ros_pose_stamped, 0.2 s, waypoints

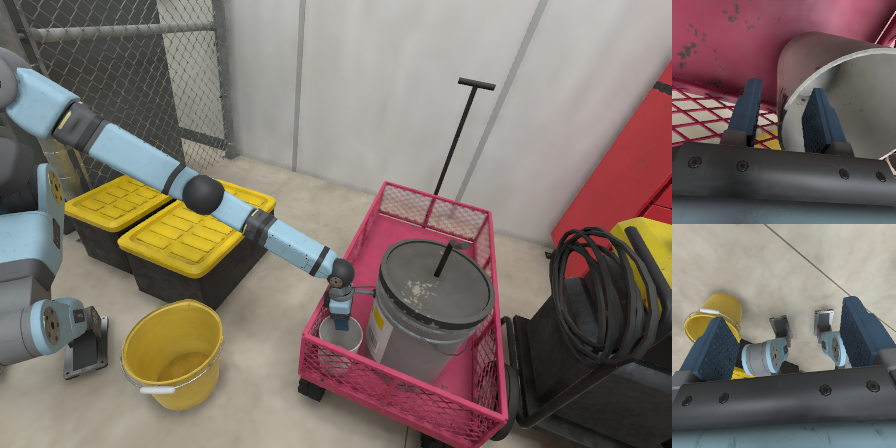R 619 8 733, 0 0 -100, 0 -100 0, 94. L 414 925 423, 17 13 -98, 82 -57 7, 40. Camera 866 590 1177, -69 40 -60, 41 90 13
right_pose: {position: {x: 0.6186, y: 0.0083, z: 0.7330}, orientation: {x: 1.000, y: 0.000, z: 0.000, w: 0.000}}
right_gripper: {position: 0.0940}
left_pose: {position: {x: 0.4141, y: 0.9247, z: 0.4234}, orientation: {x: -0.880, y: -0.462, z: -0.107, w: 0.016}}
left_gripper: {position: 0.0396}

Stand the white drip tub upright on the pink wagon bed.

right_pose: {position: {x: 0.6186, y: 0.0079, z: 0.7335}, orientation: {x: 1.000, y: 0.000, z: 0.000, w: 0.000}}
left_pose: {position: {x: 0.4141, y: 0.9250, z: 0.4248}, orientation: {x: -0.880, y: -0.462, z: -0.107, w: 0.018}}
